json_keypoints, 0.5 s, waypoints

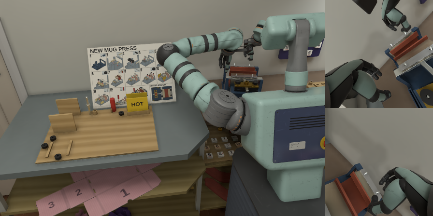R 633 -69 175, 0 0 -100, 100 -1 0, 19, tips 13 17 90, 14 61 92, 5 36 62. L 543 80 175, 0 0 -100, -100 1 0, 39, tips 13 -14 104, 18 -65 105, 3 -65 105. Base. Camera -549 490 688, 84 -8 -54, -11 -99 -3
{"right": {"points": [632.7, -68.7, 294.9, 613.4, -68.8, 174.9, 652.1, -69.2, 174.9], "thumb": [13.3, 17.4, 90.5], "index": [13.7, 61.0, 91.9], "middle": [5.2, 36.4, 62.3]}, "left": {"points": [542.2, 79.7, 295.3, 513.2, 80.4, 175.2, 572.0, 79.9, 175.4], "thumb": [12.8, -13.7, 104.4], "index": [17.8, -65.2, 105.3], "middle": [3.4, -65.1, 105.3]}, "base": [0.0, 0.0, 0.000]}

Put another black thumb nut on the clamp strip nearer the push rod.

{"right": {"points": [631.7, -68.1, 295.1, 612.3, -68.1, 175.1, 651.3, -68.4, 175.1], "thumb": [13.9, 17.0, 90.4], "index": [13.1, 60.5, 91.7], "middle": [5.2, 36.2, 61.7]}, "left": {"points": [541.6, 80.2, 295.6, 512.5, 81.0, 175.5, 571.5, 80.4, 175.7], "thumb": [12.9, -13.3, 104.4], "index": [17.7, -65.4, 104.5], "middle": [3.4, -65.3, 105.3]}, "base": [-49.9, 57.4, 0.060]}
